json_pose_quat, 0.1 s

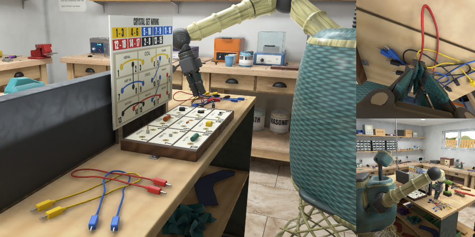R 652 57 934, -31 -21 -93, 55 -84 0, 2. Base. Camera -414 1007 1219, 75 -60 -27, -62 -79 2
{"arm": {"position": [0.652, 0.057, 0.934], "rotation": [0.055, 0.941, 0.279, -0.182], "gripper": 0.002}, "base": [0.000, 0.000, 0.000]}

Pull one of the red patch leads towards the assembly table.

{"arm": {"position": [0.664, 0.063, 0.934], "rotation": [0.051, 0.944, 0.270, -0.184], "gripper": 0.000}}
